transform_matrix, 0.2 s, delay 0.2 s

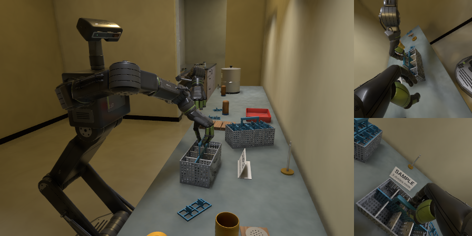R 523 -43 152, -2 0 -100, 100 4 -2, 6, tips 15 32 124, 18 54 126, 4 53 125, -12 53 120, -27 51 109. L 441 178 204, -1 0 -100, -22 98 0, 24, tips 16 -28 124, 24 -66 126, 6 -66 125, -10 -40 66, -21 -39 60. Base. Camera 676 -962 530, -27 92 -29, 96 27 -3
right matrix: -0.042 0.999 -0.024 0.523 0.999 0.042 -0.002 -0.043 -0.001 -0.024 -1.000 0.152; gripper: 0.006; thumb: 0.015 0.032 0.124; index: 0.018 0.054 0.126; middle: 0.004 0.053 0.125; ring: -0.012 0.053 0.120; little: -0.027 0.051 0.109
left matrix: -0.975 -0.222 -0.009 0.441 -0.222 0.975 -0.005 0.178 0.010 -0.003 -1.000 0.204; gripper: 0.024; thumb: 0.016 -0.028 0.124; index: 0.024 -0.066 0.126; middle: 0.006 -0.066 0.125; ring: -0.010 -0.040 0.066; little: -0.021 -0.039 0.060
base: 0.000 0.000 0.000

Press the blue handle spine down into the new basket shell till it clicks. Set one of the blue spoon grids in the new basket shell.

right matrix: -0.043 0.999 -0.024 0.522 0.999 0.043 -0.004 -0.044 -0.003 -0.024 -1.000 0.151; gripper: 0.005; thumb: 0.015 0.031 0.124; index: 0.018 0.055 0.126; middle: 0.004 0.054 0.125; ring: -0.012 0.054 0.120; little: -0.027 0.052 0.109
left gripper: 0.071; thumb: 0.015 -0.002 0.125; index: 0.024 -0.091 0.126; middle: 0.006 -0.092 0.126; ring: -0.010 -0.040 0.065
